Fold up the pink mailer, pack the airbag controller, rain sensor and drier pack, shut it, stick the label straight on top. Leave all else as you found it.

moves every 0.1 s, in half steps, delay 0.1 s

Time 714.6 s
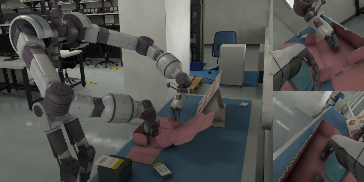C518 R510676576499600497539504592028t524523634i525589633m508555593e410584505 L548658600501600500538500592000t523452632i528434636m509444579e510558711

L449510520t504485492i504517488e492494540
Ri497517508 L451518519e491498533
L456522517e491502527
Ri497518508 L464526514e492506520
L470526510e494508515
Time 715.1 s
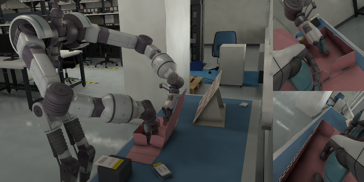C518 R510676576499600497539503592029t524523634i525590633m508555593e409584505 L537661605501600500538500592000t524452632i528434636m509444579e508558718

Ri496518508 L477522508e494506510
Ri496518508 L485518505e496506505
L493516501e497506501
Ri496519507 L496518500e499506497
L496520500e500508496
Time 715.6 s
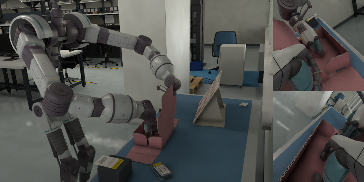C518 R510676576499600497539503592029t524523634i525591634m508555593e409584505 L534664606501600499538500592000t524453632i528434636m509444579e507559720

L496522500e500508496
Le500508496
Li504516490
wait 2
R498514499i496519507 L499520502
R498490499 L500520500
R499456502 L502520501
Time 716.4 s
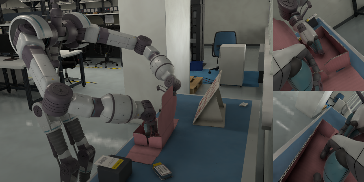C518 R509675575498600497539504592031t524523634i524594636m508555593e409583504 L534664606501600499538500592000t524453632i528435635m509444579e507560720

R503424503e508452475
R504396500i501494499e508440471
R501398498i502486496e504444474
R500420500i503485496
R500444496 L500520500
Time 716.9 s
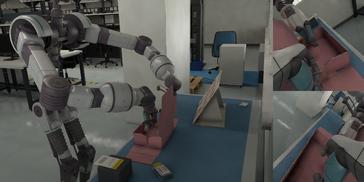C518 R509654575498600493539507592033t524523634i523599638m508555593e409572498 L534664606501600500538500592000t524453632i528435635m509444579e507559720

R491474475504500502500i501496499
R481494447506500500500
R464506408509500499500
R455506382512500496500e411494453
R450506368513500494500e402492454
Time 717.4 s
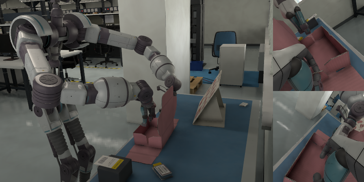C518 R504648563499600497539503592030t524523634i525593636m508555593e397569490 L534664606501600499538500592000t524453632i528435635m509444579e507559720

R450508368514500497500e405494462
R450508368514500497500e413496469
R452508373512500496500e422496475
R461506394510500497500e440496482
R471510423507500499500e463500491
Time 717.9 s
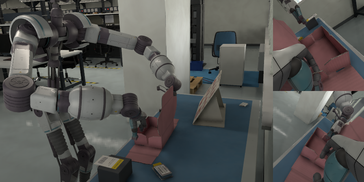C518 R491648531505600508539490592030t524523634i525593636m508555593e375568482 L534664606501600499538500592000t524453632i528435635m509444579e507559720

R486532460e487510501
R497558486502500501500e504524510
R505594504e520542521
R505612504e523550529
R503600503e520544525
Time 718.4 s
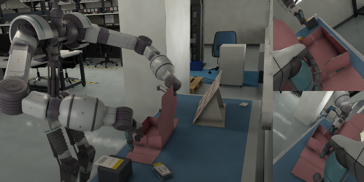C518 R488661524505599512538487591030t524523634i525593636m508555593e376575485 L534664606501600500538500592000t524453632i528435635m509444579e507559720

R502572501
R502546501
R503534499
R504522500
R503518499
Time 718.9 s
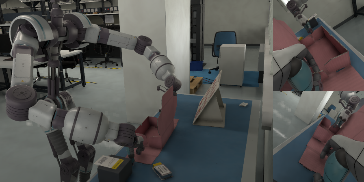C518 R489675524505599512539487591030t524523634i525593636m508555593e378580489 L534664606501600500538500592000t524453632i528435635m509444579e507559720

R500512500
hold
hold
R503504510
R504502517502498501500
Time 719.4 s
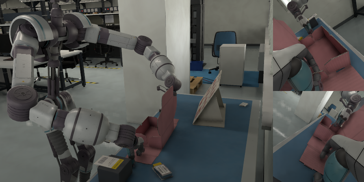C518 R489676524505599511539488591030t524524634i525593636m508555593e378580489 L534664606501600500538500592000t524453632i528435635m509444579e507559719

R504502521
R507502516
R505500509510500497500
R504498506518500492500
R501498503523500490500
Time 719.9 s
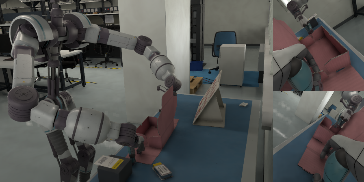C518 R489675528506599514538484591032t524521635i525593636m508555593e378582490 L534664606501600500538500592000t524454632i528435635m509444579e507559719

R503496503523500490500t499503499
R505494504517500494500
R506488507e501498498
R506480511502498501500t499504498
R506472511497498503500
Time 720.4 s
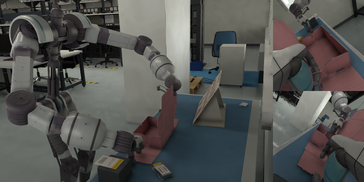C518 R489673527512596527537471588032t525521636i525593636m508555593e376584490 L535664606501600500538500592000t524454632i528435635m509444579e507559720

R508468516494500504500t499505497
R510462517490500504500
R511458526488500504500t498504497
R513452531487498506500t498503498
R517450537486500507500
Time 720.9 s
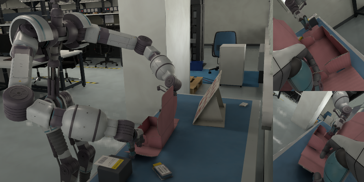C518 R490663530509598518538480590029t524524633i525593636m508555593e376577487 L535664606501600500538500592000t524454632i528435635m509444579e507559719

R521448543486500507500e526462489
R522444546t500498501e525466491
R523444550t501497502e524474495
R522450557
R526456563
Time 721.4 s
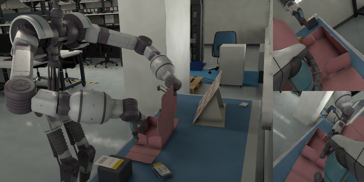C518 R494651540505599511538488592029t523524633i525593636m508555593e381570485 L535664606501600500538500592000t524454632i528435635m509444579e507559719

R530466564
R531482568
R534492581e548506520
R538498587e557506525
R537508584e555510529
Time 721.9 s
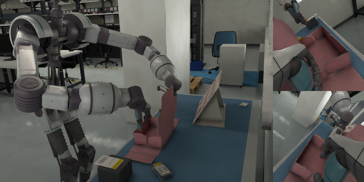C518 R501644557505599511538488592030t524523634i525593636m508555593e390570487 L535664606501600500538500592000t524454632i528435635m509444579e507559719

R532520571
R520524547
R513516522
hold
R502504501
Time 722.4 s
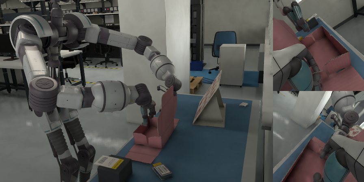C518 R508647573505599511538488592030t524523634i525593636m508555593e400573494 L535664606500600500538500592000t524454632i528435635m509444579e507559719

hold
hold
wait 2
R503502497
hold
hold
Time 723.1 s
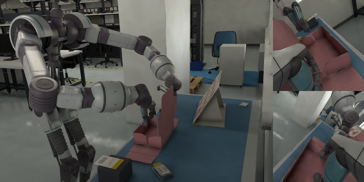C518 R508647573505599511538488592030t524523634i525593636m508555593e400574494 L535664606501600500538500592000t524454632i528435635m509444579e507559719

hold
R493502474 L497522501
R481502445 L497524501
R467502407e446486467
R457504388e435482463 L497526501
R455502372e429480463
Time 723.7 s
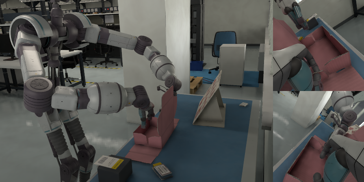C518 R503647560505599511538488592030t524523634i525593636m508555593e390571488 L535664606501600499538500592000t524454632i528435634m509444579e507560719

R453504371e430482470
R454506374e435482474
R457512381e444486479
R468542409e466504493
R481572440e487522506
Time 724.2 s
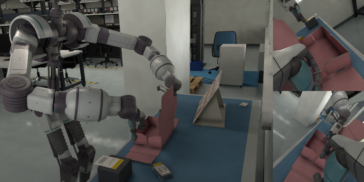C518 R491648530506599512538487592030t524523634i525593636m508555593e375568482 L535664606501600499538500592000t524454632i528435634m509444579e507560719

R494584472e503532514
R502574490e509530515
R504554500
R502538501
R503526499
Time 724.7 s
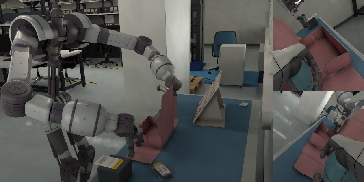C518 R488665524505599512538487592030t524523634i525593636m508555593e376575486 L535664606501600500538500592000t524454632i528435634m509444579e507560719

R504524500
R504516500
R504508502
hold
hold
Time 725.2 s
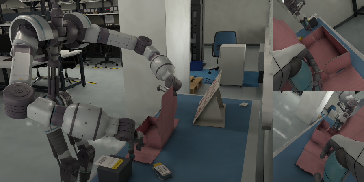C518 R489668524505599511538488592030t524523634i525593636m508555593e377577487 L535664606501600500538500592000t524454632i528435634m509444579e507560719

R503514499
R503526499
R502534501
R503530499
R504526502
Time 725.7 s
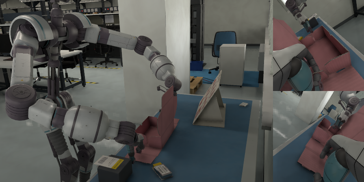C518 R489673525505599511538488592030t524523634i525593636m508555593e378579488 L535664606501600500538500592000t524454632i528435634m509444579e507560719

R504522500
R503518499
R503512499
hold
R502508501
hold
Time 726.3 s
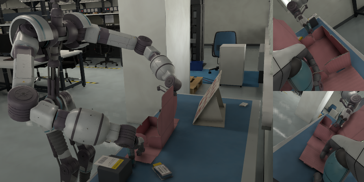C518 R489676525505599511538488592030t524523634i525593636m508555593e379581489 L535664606501600500538500592000t524454632i528435634m509444579e507560719

hold
R503506510
R503504519e501498498
R506504522e503498499
R507504516e504500502
R507504509t500500501
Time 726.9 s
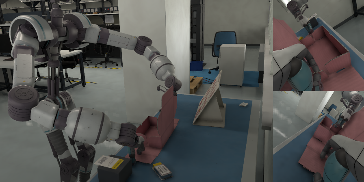C518 R489676528505599511538488592030t524523634i525593636m508555593e379580489 L535664606501600500538500592000t524454632i528435634m509444579e507560719

Rt500500501
R504506506 L497524501
Rt500501500
hold
Rt500502500
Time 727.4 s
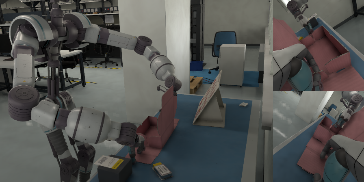C518 R489676528505599511538488592031t524522635i525593636m508555593e380580489 L535664606501600500538500592000t524454632i528435634m509444579e507560719

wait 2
R504506506t500502499
R504504506508502497500
R504502506520500493500
R503498503531500489500t499503499
R501496503536500486500
R503494503529500488500
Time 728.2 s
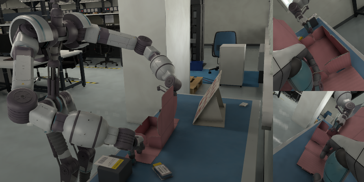C518 R489674528512596526537471588031t524522635i525593636m508555593e376585491 L535664606501600500538500592000t524454632i528435634m509444579e507560719

R506492507
R508486512504500500500t500503498
R507480514499500502500e501484492
R508472516494500504500t499504498
R510468519490500504500
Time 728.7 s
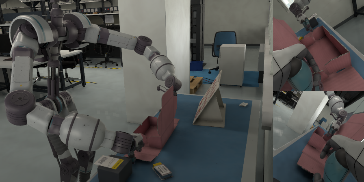C518 R490669529513595530537467587030t525523634i525593636m508555593e375584490 L535664606501600500538500592000t524454632i528435634m509444579e507560719

R508474518491500505500
hold
R506500507499500502500
hold
Rt499501500
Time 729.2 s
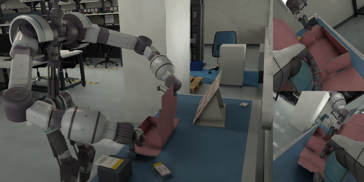C518 R490666530511596525538473588029t524525633i525593636m508555593e375581489 L535664606501600500538500592000t524454632i528435634m509444579e507560719

hold
R504500506499498502500
R507486514492498503500t499500500
R513466527484500507500
R517452537479500509500
R519448544481500510500e530454484
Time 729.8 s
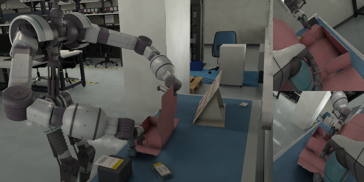C518 R491661533508598518539480590030t524524634i525593636m508555593e377576486 L535664606501600500538500592000t524454632i528435634m509444579e507560719

R523448550489498506500e531464489
R525448555e527476496
R527450561e527486502
R529454561e531488504
R529468566e535494510
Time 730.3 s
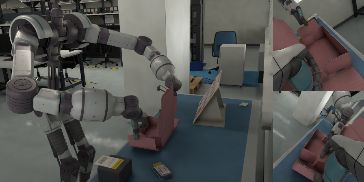C518 R497648545505599511538488592029t523524634i525593636m508555593e385569485 L535664606501600500538500592000t524454632i528435634m509444579e507560719

R531484568t500500501e540502514
R537490580t501500500e547506521
R540500587e554512526
R538510587t501500500e553516530
R532522571t500499500e544518529
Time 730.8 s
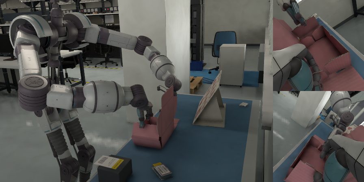C518 R505644565505599511538488592029t524524634i525593636m508555593e397571491 L535664606501600500538500592000t524454632i528435634m509444579e507560719

R522522546
R513516522
R504510506
hold
hold
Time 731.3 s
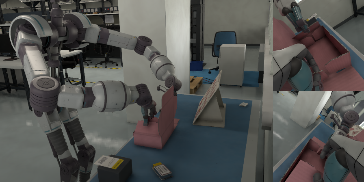C518 R508647573505599511538488592031t524523634i525593636m508555593e401573494 L535664605501600500538500592000t524454632i528435634m509444579e507560719

R498494488
R493482475
R489466468t501501501
R485456462500496500500
R479448444
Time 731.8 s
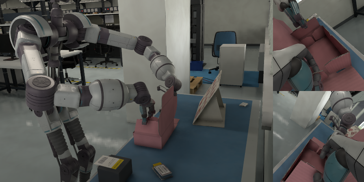C518 R506641568505599511538488592030t524523635i525593636m508555593e397570490 L535664605501600500538500592000t524454632i528435634m509444579e507560719

R471452422500494500500e453464466
R462470403t500500499e441468463
R456488390501498503500e436476467
R453502382e431484472
R456502381e434484476
